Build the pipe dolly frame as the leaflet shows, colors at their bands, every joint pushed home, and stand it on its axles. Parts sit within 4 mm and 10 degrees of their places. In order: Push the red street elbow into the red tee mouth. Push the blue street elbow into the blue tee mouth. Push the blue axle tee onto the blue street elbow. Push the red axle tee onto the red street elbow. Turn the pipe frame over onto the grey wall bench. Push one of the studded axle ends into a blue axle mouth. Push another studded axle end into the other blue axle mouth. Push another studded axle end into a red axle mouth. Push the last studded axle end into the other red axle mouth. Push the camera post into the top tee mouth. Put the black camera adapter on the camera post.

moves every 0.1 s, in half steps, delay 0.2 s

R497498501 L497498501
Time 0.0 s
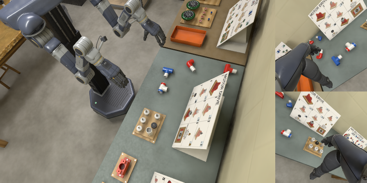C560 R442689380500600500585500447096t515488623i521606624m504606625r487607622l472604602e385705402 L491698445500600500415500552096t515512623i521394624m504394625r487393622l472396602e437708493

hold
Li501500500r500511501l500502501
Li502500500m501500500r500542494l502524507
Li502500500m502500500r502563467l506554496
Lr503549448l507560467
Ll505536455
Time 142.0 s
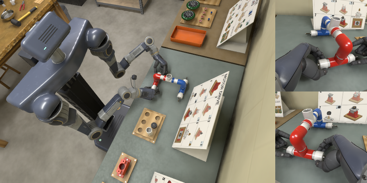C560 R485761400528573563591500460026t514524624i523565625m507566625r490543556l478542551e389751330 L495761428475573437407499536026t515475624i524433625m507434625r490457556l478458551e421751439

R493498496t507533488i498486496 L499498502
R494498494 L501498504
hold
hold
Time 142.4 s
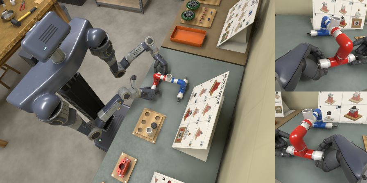C560 R484761400528572563592499460026t515524624i524565625m507566626r490543556l478542551e388751330 L496761428474572436407499537026t516475624i524433625m507434625r490457556l478458551e422751439

Rt503525492i498489496m498486494 Lt502476492i498513496m499512495
Rt501509498i499496499m499495498 Lt501492498i499504499m499504498
Rt500499500i500501500m500501500 Lt500501500i500499500m500499500
R496500492t500498500i500502500m501502500 Lt500502500i500498500m500498500
Rt501497500i500503500m501503500 Lt500502500i500497500m500497500
Rt500497500i500504500m500504500 Lt500503500i500496500m500496500
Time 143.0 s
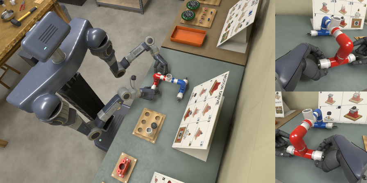C560 R484761400528572563592499460030t515522624i524567625m507568626r490543556l478542551e388751329 L496761428474572436407499538030t517477624i525432625m507432626r490457556l478458551e422751440

Rt500491500i500511500m500511500r500499504l501498503 Lt499510500i500489500m500489500r500501502l500501504
Ri500510500m499510499l500499503 Lt499508500i499491500r500502506l500501503
Rt500495500r500498506l500499504 Lr500501504l501502506
Rt500499500r500499503 Ll501501503
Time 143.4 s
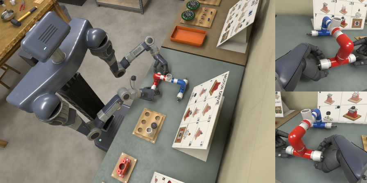C560 R484761399528572563592499460045t516516624i524575626m507576626r490542558l478541553e388751329 L496761429474573436407499537045t516484624i525424626m507424626r490458558l478459553e422751440

Rr500500502 Lm499500500r500500502l500500503
Rt500501500r500500502l501498503 Ll500500502
Lr500500502l501501502
Rm500499500r500500502l501499503 Lr500500502l501500501
Rr500500502 Lr500500502l501500501
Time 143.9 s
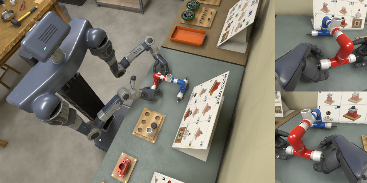C560 R484761399528572563592499460051t515514624i524579625m506580625r490541564l479539558e388751329 L496761429474573436407499537051t515487624i524421625m506420626r490459564l479461559e422751440

Rr500500502 Lt500499500r500500502l500500501
R496496499 L497496501
R487484487 L502484513r500501501
R479468472 L507464523
R477454448496500501500 L503434518504504495500
R476446423491498503500 L492408506506510489500
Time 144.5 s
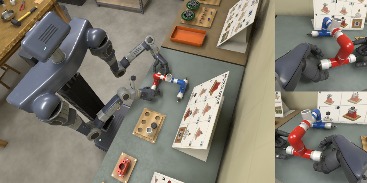C560 R482759397528572563592499460050t515514624i524579625m506579625r490541566l479539559e385752329 L497759431474573436407499537051t515486624i524421625m506420626r490460566l478461560e424750443

R483442402486498506500 L478392483509514484500e520486542
R491444390481496507500 L468386462512518481500
R497446384478496510500 L462386450516522478500
R502448383475496511500 L460388443517526474500e540470551
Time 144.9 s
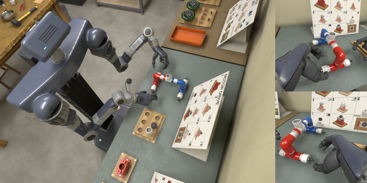C560 R479747379526578557592499461050t515514624i524579625m506579625r490541566l479539559e384752328 L494739430476579443411506545051t515486624i524421625m506420626r490460566l478461560e429747452

R504450384472494510500 L457394432517528472500e541456568
R504450384469494511500 L454404422518528470500e545438582
R502450383471494512500 L455420406519530468500e553424582
R502452383471496512500 L455440391519532466500e575418560
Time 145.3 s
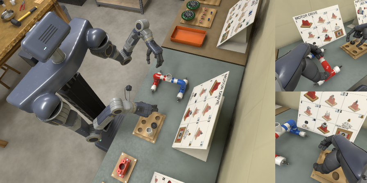C560 R479737353518589542593498465050t515514624i524579625m506579625r490541566l479539559e396749323 L486715417484590459423515562051t515486624i524421625m506420626r490460566l478461560e438737467

R504454382471496512500 L456466381519532466500e596426520
R504452384471496512500 L461488374519532466500e612430484
R504452384472496510500 L466506371520532464500
R503454385476496509500 L468520372520532464500
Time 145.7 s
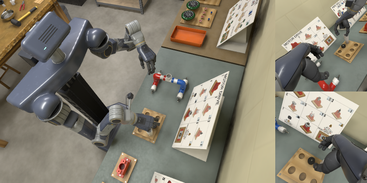C560 R480727326508597521595499468050t515514624i524579625m506579625r490541566l479539559e410741313 L478705394500597477445519581051t515486624i524421625m506420626r490460566l478461560e459720473

R501458393480496508500 L471530375519532466500
R500462403484498505500 L473538376519532466500
R501470425489498503500 L473540376517528468500
R500478448493500502500 L475540376516528469500
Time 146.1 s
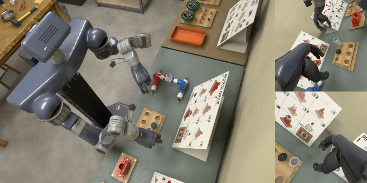C560 R481717301501600505596500471050t515514624i524579625m506579625r490541566l479539559e417731301 L473711367521597491471515595051t515486624i524421625m506420626r490460566l478461560e483707453

R498488474496500501500 L476544379516526471500
L477546381513522473500
L482546391511518478500
L490544408509514484500
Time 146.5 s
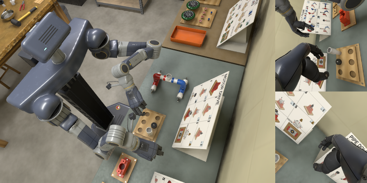C560 R481714291499600500596501472050t515514624i524579625m506579625r490541566l479539559e418728297 L468720341541591498493506600051t515486624i524421625m506420626r490460566l478461560e491700423

L501542439503510490500
L509538471499506496500
L507522492499502497500
L503506499
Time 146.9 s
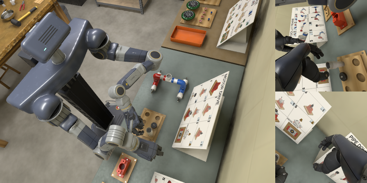C560 R481714291500600500596500472050t515514624i524579625m506579625r490541566l479539559e418728298 L468729324550587499502500600051t515486624i524421625m506420626r490460566l478461560e489701412

hold
hold
L499500502
hold
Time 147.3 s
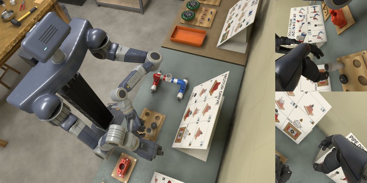C560 R481714292500600500596500472050t515514624i524579625m506579625r490541566l479539559e418728298 L468731323550586498503500600051t515486624i524421625m506420626r490460566l478461560e489701412

R499498504 L499500504
L501500504
R499498504
hold
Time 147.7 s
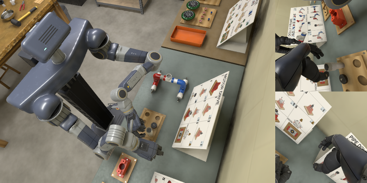C560 R481714292500600500596500472050t515514624i524579625m506579625r490541566l479539559e418728298 L469731323550586498503500600051t515486624i524421625m506420626r490460566l478461560e489702412

hold
hold
L506514500
L516530497
L524540497e498514520
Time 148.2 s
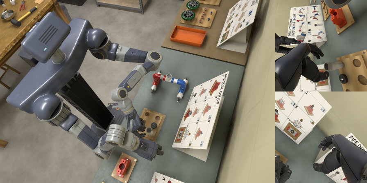C560 R481714292500600500596500472050t515514624i524579625m506579625r490541566l479539559e418728298 L469731323550586498503500600051t515486624i524421625m506420626r490460566l478461560e489702413

L525544500499498502500e497514522
L518536502
L512524502500500500500
L506512502
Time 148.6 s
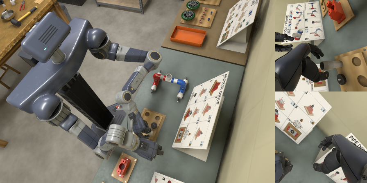C560 R481714292500600500596500472050t515514624i524579625m506579625r490541566l479539559e418728298 L474741323550587499502500600051t515486624i524421625m506420626r490460566l478461560e488706417

hold
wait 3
L498498499
hold
hold
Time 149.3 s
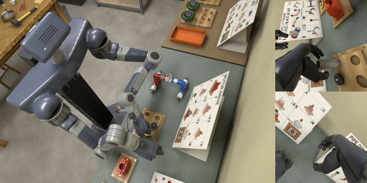C560 R481714292500600500596500472050t515514624i524579625m506579625r490541566l479539559e418728298 L476743323550587499502500600051t515486624i524421625m506420626r490460566l478461560e488706418

L497498501
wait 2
Lt500495500i500505500m500506500
hold
Lt499495500i500505500m500506500
Lt499496500i500505500m500506500
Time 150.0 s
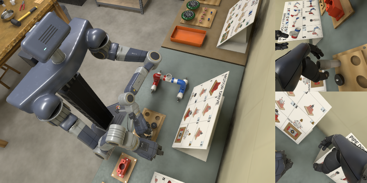C560 R481714292500600500596500472050t515514624i524579625m506579625r490541566l479539559e418728298 L475743323550587499502500600045t516483624i524423625m506424626r490460566l478461560e488706418

Lt500496500i500505500m500506500
Lt500496500i500505500m500506500
Lt500496500i500505500m500506500
Lt500499500i500505500m500503499
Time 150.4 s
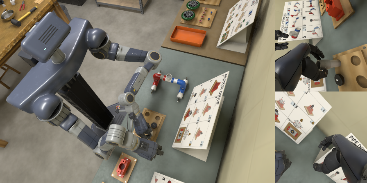C560 R481714292500600500596500472050t515514624i524579625m506579625r490541566l479539559e418728298 L475743323550587499502500600033t515478624i524430625m506431626r490460566l478461560e488706418

Lt500501500i500505500m500501499
Li500506500
Lt501491499i500503499m500504499
Lt502477494i499507497m500510496r500499498l500500498
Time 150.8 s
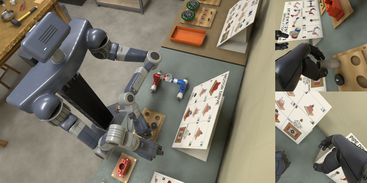C560 R481714292500600500596500472050t515514624i524579625m506579625r490541566l479539559e418728298 L475743323550587499502500600030t515479625i524435626m506433625r490460566l478461560e488706418

Lt503473493i498509497m500512496r500500497l501500497
Lt502476493i498510497r500500497
Lt502476493i498512496m499513495r500500497l501499497
Lt502476493r500500497
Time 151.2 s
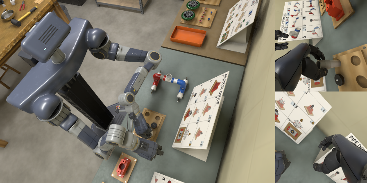C560 R481714292500600500596500472050t515514624i524579625m506579625r490541566l479539559e418728298 L475743323550587499502500600027t515476624i524435625m506434625r490460563l479461557e488706418

Lt502475492m500514494r500500497l500500498
Lt502474492i498512496r500499497l500500498
Lm500514494l500499498
L499486502t502472491i498513496r500499497l500499498
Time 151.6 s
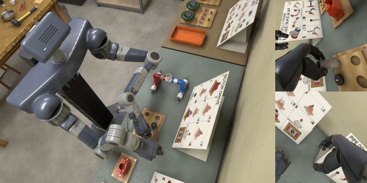C560 R481714292500600500596500472050t515514624i524579625m506579625r490541566l479539559e418728298 L475743323550587499502500600026t515476624i524436625m507435625r490459559l479460554e488706418

L499464504m499515494l500499498
L505444518t502471491r500499498
L517428545500498500500t502471490i498514495l500499499
R499504510 L527420572500496500500t502470489m499516493r499499499e516462562
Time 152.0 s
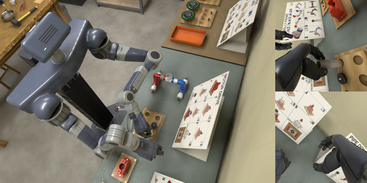C560 R481714292500600500596500472050t515514624i524579625m506579625r490541566l479539559e418728298 L476736324550587499502500600026t515476624i524436625m506435625r490458557l478459551e489703418

R500512527 L534420591500496500500t503468489i497515495m499517493e512460581
R499522548e491518516 L539426601502496501500t503468488r500499500e503466595
R499534567 L542430606503494499500m499517492e492474603
R501542580 L543436608503494499500e481480605
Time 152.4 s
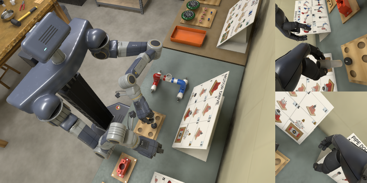C560 R481717297500600500596500472050t515514624i524579625m506579625r490541566l479539559e417731300 L483719342550587500499500600026t515476624i523436625m506435625r490457556l478458551e491696435

R502550593 L544444611502494501500e468488607
R502554599 L547450614502492501500e456498610
R501556601 L547460616e443508606
R500556592 L548470618503494499500
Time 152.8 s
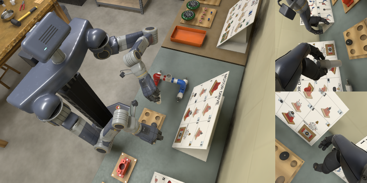C560 R482727317500600500596500472050t515514624i524579625m506579625r490541566l479539559e413738309 L493706367550587503495500600025t516475624i523435625m505435625r490457556l478458551e484693459

R500554578 L548476618503494499500
R499548554 L547486614502494501500
R498542527 L544498606e428534553
R498530508 L531514579500496500500t501468488e438532537
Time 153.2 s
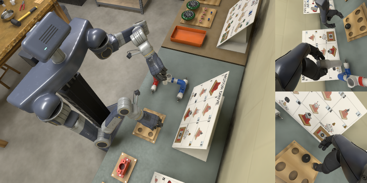C560 R482739334500600499596500472050t515514624i524579625m506579625r490541566l479539559e408743316 L504701393550586506491499600025t516475624i523435625m505435625r490457556l478458551e468699478

R497514501500498500500 L514530540
L504530514
L499514502
hold
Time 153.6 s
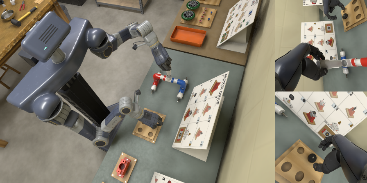C560 R482744336500600499596500473050t515514624i524579625m506579625r490541566l479539559e405744317 L509707405550586506489499599025t515475624i523435625m505435625r490457556l478458551e458707483

hold
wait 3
R497498497
L497498497
Lt501469488
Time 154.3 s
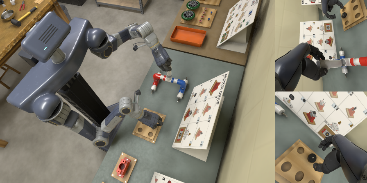C560 R482744336500600499596500473050t515514624i524579625m506579625r490541566l479539559e405744317 L509707404550586507489499599025t515475624i523435625m505435625r490457556l478458551e458707483

R496500499
hold
L498500499
L500508500501500504500
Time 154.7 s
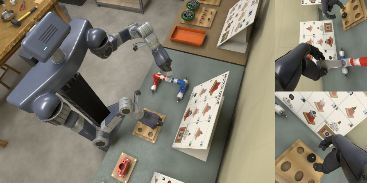C560 R482744335500600499596500473050t515514624i524579625m506579625r490541566l479539559e405744317 L509707404550586507489499599026t515475624i523435625m505435625r490457556l478458551e458707483

L500516500501500509500
L498516499
L498510499
L496508499
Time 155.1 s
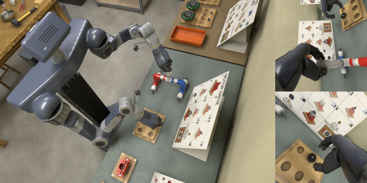C560 R482744335500600499596500473050t515514624i524579625m506579625r490541566l479539559e405744317 L509710404547588507489498599026t514475624i523435625m505435625r490457556l478458551e458708482

L496508499
L498510499
L498510499
hold
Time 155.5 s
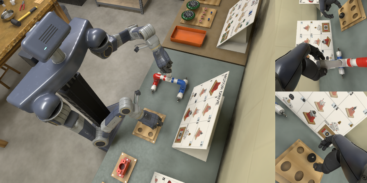C560 R482744335500600499596500473050t515514624i524579625m506579625r490541566l479539559e405744317 L509712404547588507489498599026t515475624i523435625m505435625r490457556l478458551e457710482

L496500499
hold
hold
L498504499
